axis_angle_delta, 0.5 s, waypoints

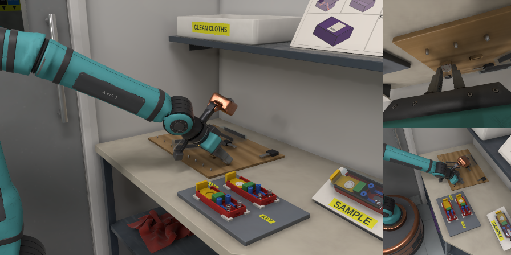R 653 -129 31, 71 -4 -71, 6 100 0, 22. Camera -48 -973 482, 54 78 -31, 82 -57 -2

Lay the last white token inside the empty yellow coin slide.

position: 0.0 0.0 1.9; gripper: 2.1
